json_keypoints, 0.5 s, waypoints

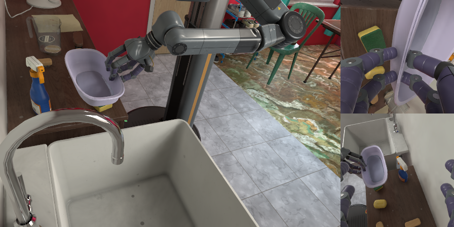R 621 24 516, 14 78 -60, 98 -21 -5, 151, tips 22 -87 176, 22 87 176, -22 87 176, -22 -87 176. L 435 307 180, 60 -25 -76, 80 16 58, 0, tips 22 9 175, 22 -8 175, -22 -8 175, -22 9 175. Camera 672 1078 699, -43 -64 -64, -89 42 18
{"right": {"points": [604.5, -69.7, 588.1, 537.1, 42.4, 520.2, 704.4, 6.5, 510.9], "thumb": [22.1, -87.4, 176.0], "index": [22.1, 87.2, 176.1], "middle": [-22.1, 87.2, 176.1], "ring": [-22.1, -87.2, 176.1]}, "left": {"points": [363.3, 337.5, 271.3, 443.3, 308.7, 185.9, 427.2, 305.4, 174.4], "thumb": [22.1, 8.9, 175.0], "index": [22.1, -8.5, 175.2], "middle": [-22.1, -7.7, 174.9], "ring": [-22.1, 9.4, 175.3]}}

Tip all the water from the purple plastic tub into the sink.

{"right": {"points": [604.1, -70.4, 588.4, 536.9, 41.8, 520.4, 704.1, 5.6, 511.2]}, "left": {"points": [337.3, 453.5, 274.8, 419.8, 428.0, 190.9, 404.2, 424.0, 179.1], "thumb": [22.1, -10.9, 164.2], "index": [22.1, 21.9, 157.8], "middle": [-22.1, 21.6, 157.5], "ring": [-22.1, -21.3, 157.7]}}
